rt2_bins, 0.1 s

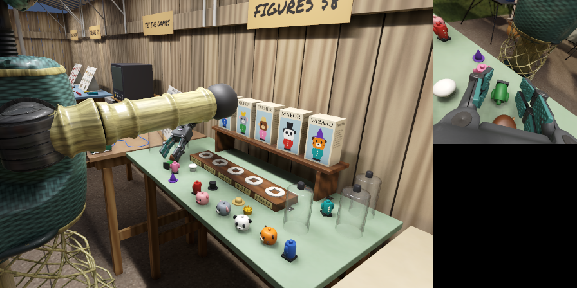R 556 145 62, -71 -41 -58, -50 86 0, 56. Base. Camera 94 -955 505, 51 80 -32, 85 -53 2

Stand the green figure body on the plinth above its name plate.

0 128 128 122 129 127 129 128 128 128 128
